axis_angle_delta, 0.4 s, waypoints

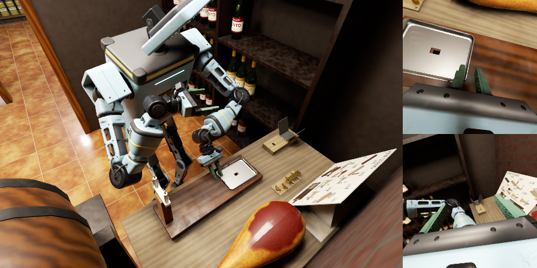R 380 -18 441, 38 91 -16, 92 -39 -3, 110. L 475 -38 52, 65 -13 -75, -21 -98 -1, 24. Base. Camera 827 -551 942, -48 53 -70, 74 68 1

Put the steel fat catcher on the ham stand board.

right position: 0.0 0.0 0.0
left position: -0.9 0.2 1.7; rotation: 0.53 0.85 0.09 0.3; gripper: 2.4
base: 0.0 0.0 0.0
